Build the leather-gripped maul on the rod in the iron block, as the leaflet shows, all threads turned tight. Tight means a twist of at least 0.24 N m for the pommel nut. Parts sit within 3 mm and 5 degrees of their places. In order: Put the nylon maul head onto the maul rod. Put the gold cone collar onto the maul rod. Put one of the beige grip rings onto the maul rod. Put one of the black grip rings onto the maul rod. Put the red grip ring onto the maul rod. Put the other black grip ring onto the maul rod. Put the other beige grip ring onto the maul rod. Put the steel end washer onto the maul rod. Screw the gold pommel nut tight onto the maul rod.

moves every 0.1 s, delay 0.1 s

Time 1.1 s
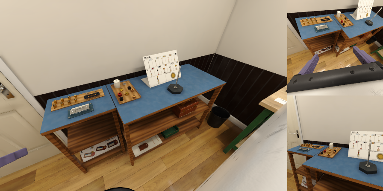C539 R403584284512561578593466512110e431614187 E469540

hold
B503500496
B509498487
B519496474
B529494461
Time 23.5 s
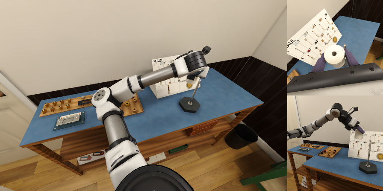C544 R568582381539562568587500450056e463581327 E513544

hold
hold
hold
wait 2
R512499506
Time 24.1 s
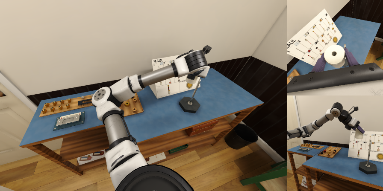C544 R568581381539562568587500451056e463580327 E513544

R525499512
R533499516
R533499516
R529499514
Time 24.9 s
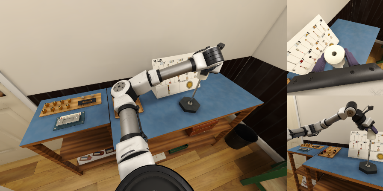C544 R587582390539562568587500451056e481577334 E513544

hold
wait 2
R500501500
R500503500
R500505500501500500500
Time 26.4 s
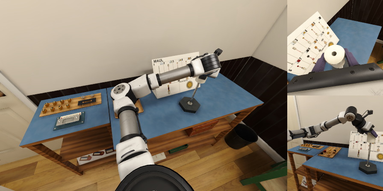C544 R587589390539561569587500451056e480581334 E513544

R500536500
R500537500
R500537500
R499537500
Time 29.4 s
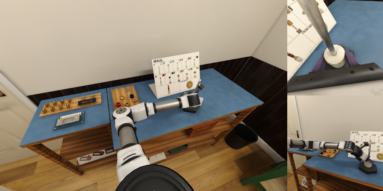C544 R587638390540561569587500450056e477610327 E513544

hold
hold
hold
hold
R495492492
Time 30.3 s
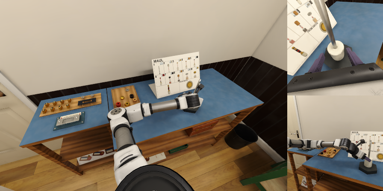C544 R580632382539561569587500451070e472609325 E513544

R449500495499490501500e466501481
R445506501499489501500e465502478
R444508502498489501500e467503476
R444509502498489500500e468505473
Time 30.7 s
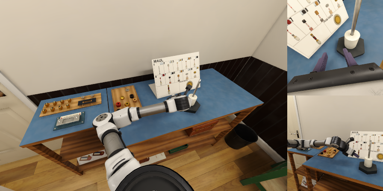C544 R559631380529562573593499463051e458610317 E513544

R444509502499488500500
R445508502499488501500
R445508501498489501500
R445508501498489501500
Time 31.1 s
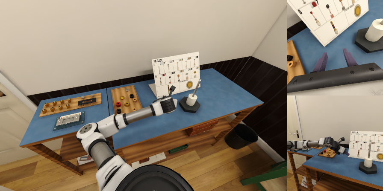C544 R536635380517563576598499479051e445612305 E513544

R445508501499488500500e476500469
R445508502499488500500
R445508502499489501500
R445508501499489501500
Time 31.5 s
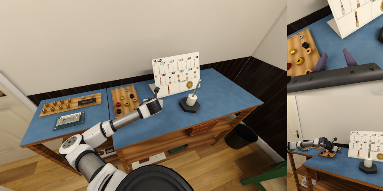C544 R512638381504565576600499496051e435613292 E513544

R445508501499489501500
R447507501498489500500
R449507500498489500500e488496476
R455506500499491500500
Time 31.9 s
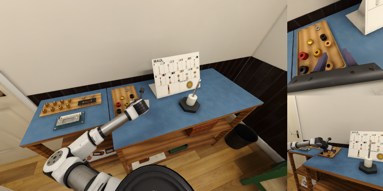C544 R492641381493566575600500509051e428614279 E513544

R462505500499492501500
R470504501499494501500
R477503501500495500500
R485502500500497500500
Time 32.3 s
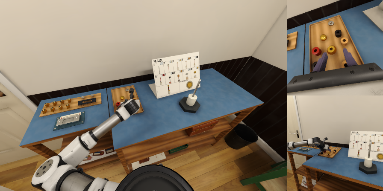C544 R474644381484567572598500522051e425612271 E513544

R492501500500498500500
hold
R498500500
hold
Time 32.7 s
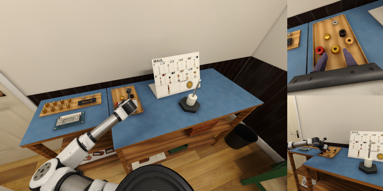C544 R471644381482567572597500524051e425613269 E513544

hold
hold
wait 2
R498501508
R497502516
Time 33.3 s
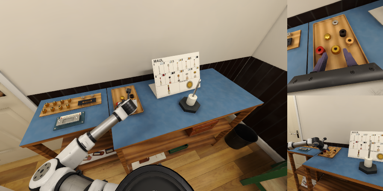C544 R471644381482567572597500524051e425613269 E513544

R497502515
R498501509
hold
hold
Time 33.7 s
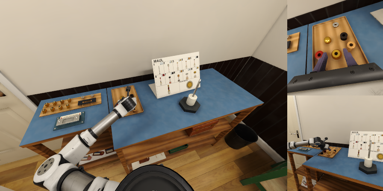C544 R470645386482567572597500524051e426612273 E513544

R500500501
hold
hold
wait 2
R499507504500499500500
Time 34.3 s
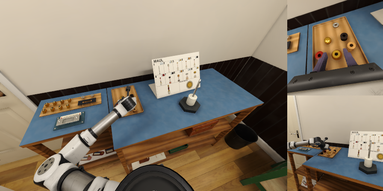C544 R470645387482567572597500524051e426612273 E513544

R498514508
R498518509
R498517507
R499513504e502503501
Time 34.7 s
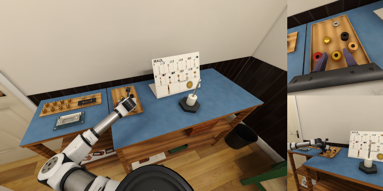C544 R469649389481567572597500525051e427615274 E513544

R500509501e501501500
hold
hold
hold
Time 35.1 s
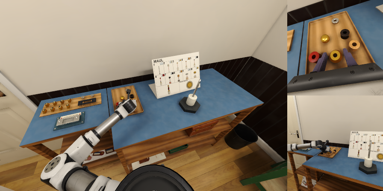C544 R469654390481567572597500525051e428616274 E513544

R500502500
R500504500
R500507500
R500507500
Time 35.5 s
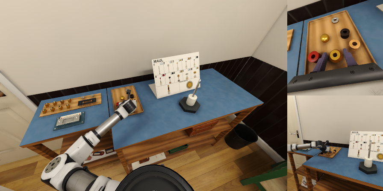C544 R469654390481567572597500525051e428616274 E513544

R500510500
R500513500
R500516500
R501519500
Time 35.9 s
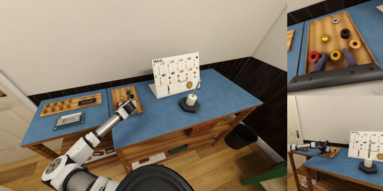C544 R469655391481565573597500525051e428618274 E513544

R501520500
R501521500
R501522501496500499494
hold
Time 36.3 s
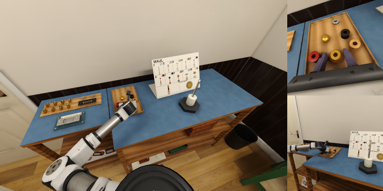C544 R469655391481564575597500525051e428619274 E513544

hold
hold
hold
R501522500494499498494
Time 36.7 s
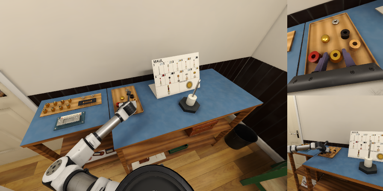C544 R469655391481563575597501525045e428619274 E513544

hold
R500522500495500498494
hold
R500523500495500498494
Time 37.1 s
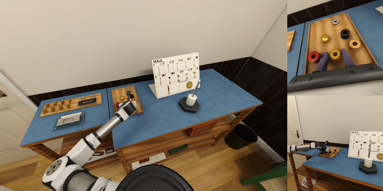C544 R469655391481563575597500525042e428619274 E513544

hold
hold
R500524500492499498492
R501524500489499497500
R500524500488500497500
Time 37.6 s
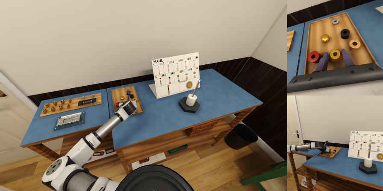C544 R469655391481565574597500525042e428619274 E513544

R501523500488500497500
R501520500
R501515500
R501511500
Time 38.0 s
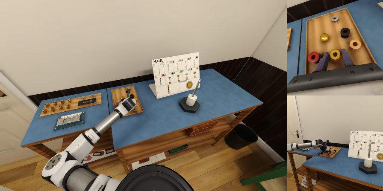C544 R469655391482571569597500525042e428615277 E513544

R501506500
R501502500
R501499500
R501497500
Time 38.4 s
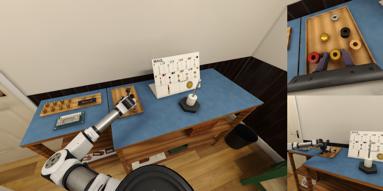C544 R469654390483573566597500525041e428614277 E513544

R500495500
R500494500
R500494500
R500495500
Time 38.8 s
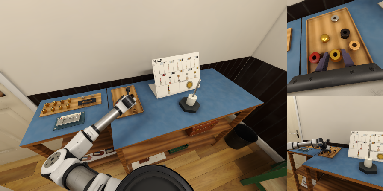C544 R469652390483574566597500525041e428613278 E513544

R500496500
hold
hold
hold
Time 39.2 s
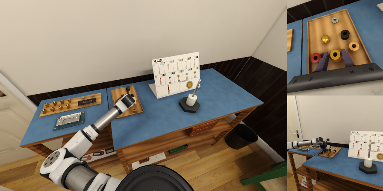C544 R469651390483574566597500525041e427612278 E513544

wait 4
R500486500
R503472499
R514465498499503500500
R528466499500506500500
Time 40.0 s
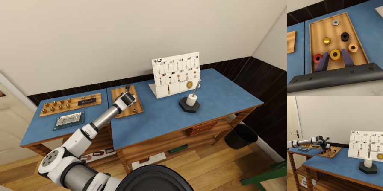C544 R469646390483574566597500525041e427610279 E513544

R541470499500508500500e503483521
R548474497500510500500e506484524
R552476496500511500500
R552476497500511500500
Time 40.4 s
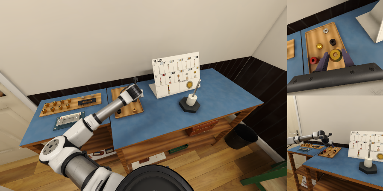C544 R485632389490574567599500514041e428602287 E513544

R553477497500511500500
R552476497500511500500
R552476497500511499500
R552476497500511499500
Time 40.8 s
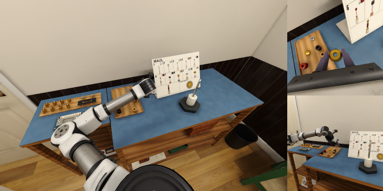C544 R507622388501574567600501498041e434597299 E513544

R553477497500511500500
R552476496500511500500
R552476496500511500500
R552476496501511500500
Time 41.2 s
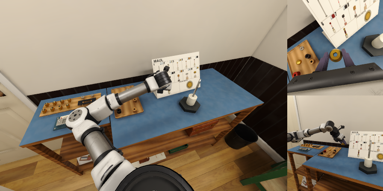C544 R529612387512574566598500483041e443591311 E513544

R553477496501510499500
R552476496500510499500
R551477496500511500500
R549477496500511500500
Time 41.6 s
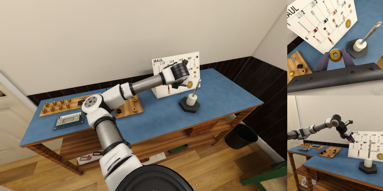C544 R551602386522574564595500468041e456584323 E513544

R544480497500509499500
R537483497500508499500
R529486498501506500500
R522488498501505500500
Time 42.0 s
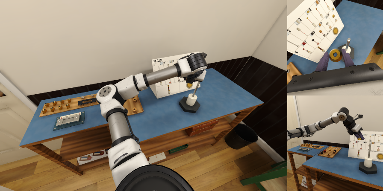C544 R568595385530574560590500456041e469578330 E513544

R514493499
R508497499500502500500
R503499500
R502499500
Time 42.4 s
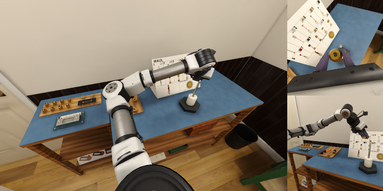C544 R577591384533574559587500451041e474576332 E513544

hold
hold
hold
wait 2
R509500505
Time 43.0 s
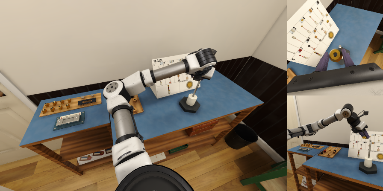C544 R578590384533574559587500450041e474576332 E513544

R518501510
R521502511
R518502509
R511504506
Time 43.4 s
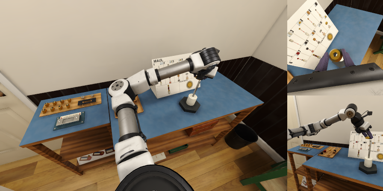C544 R583591387533574559587500451041e480575334 E513544

R504506502
R500505500
hold
hold
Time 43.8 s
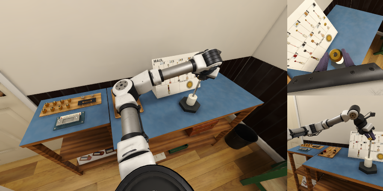C544 R586593389533574559587500450041e482576335 E513544

hold
R500501500
R500503500
R500505500
R500506500
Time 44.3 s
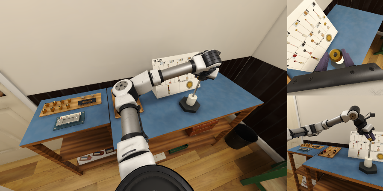C544 R586594389533574559587500450041e482576335 E513544

R500504500
hold
R500500500
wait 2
R500506500
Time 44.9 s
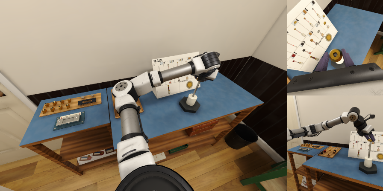C544 R586596389533574559587500450041e482577335 E513544

R500518500
R500528500
R500534500
R500535500
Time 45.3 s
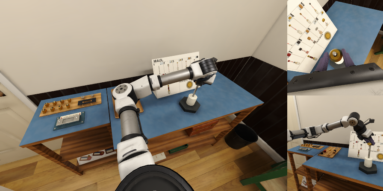C544 R586604389533574559587500450041e481581334 E513544

R500536500
R500536500
R500535500
R500531500
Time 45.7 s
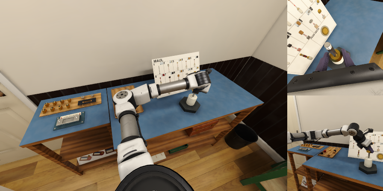C544 R586619389533574559587500450041e480589333 E513544

R500526500
R500519500
R500513500
R500507500
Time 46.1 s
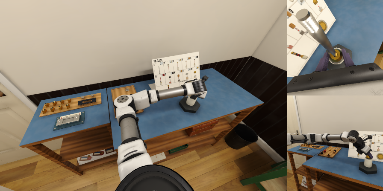C544 R586629389533574559587500450041e480595332 E513544

hold
hold
R500502501500500500516
hold
hold
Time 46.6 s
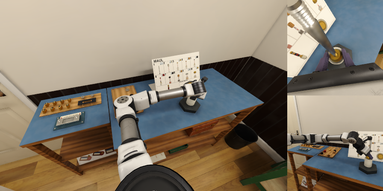C544 R586630389534573559587500450041e480596332 E513544

hold
R500502500
hold
hold
hold
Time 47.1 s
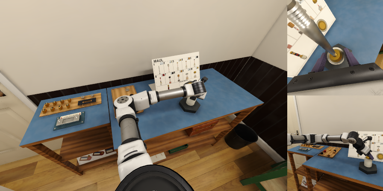C544 R586630389533573559587501450057e480596332 E513544

R493499488
R484498477500499500487
R470498473500496499500
R458500476500494499500
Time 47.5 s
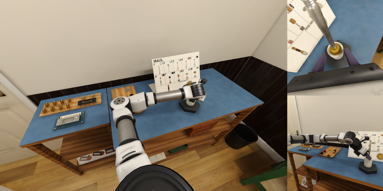C544 R582630383533573560587501451057e476597331 E513544

R448505485501491500500
R443509493501489501500
R442510496501488500500
R442510497501488500500e461506471
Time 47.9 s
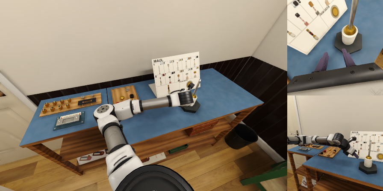C544 R560632377525572565593501463044e460600322 E513544

R441510497501488500500e464504469
R441510497501487500500e464505466
R442510496501487500500
R442510496501488500500
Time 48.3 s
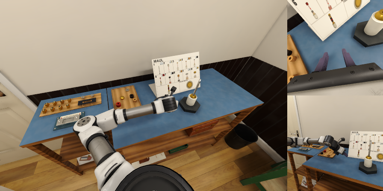C544 R535636375514571569598500481044e444604308 E513544

R442510496501488500500
R442509496502488500500
R443509496502488500500e478502460
R445509496501488500500e480500462
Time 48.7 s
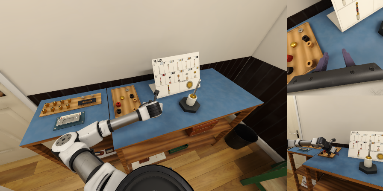C544 R511640373502569572600500498044e431607291 E513544

R450508497501489500500
R457508497501491500500
R466506498500493500500
R474505498500495500500
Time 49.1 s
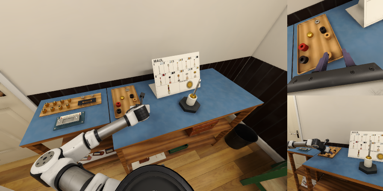C544 R491644372491568573599500512044e424607276 E513544

R484503499500496500500
R491501499
R496500500
hold
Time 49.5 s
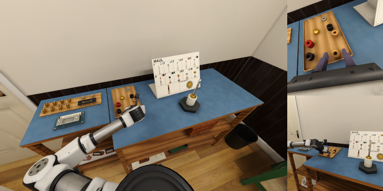C544 R485645371488568572599499517044e423608270 E513544

hold
R500500500
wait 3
R499506507501500501500
R498513513
R499517512
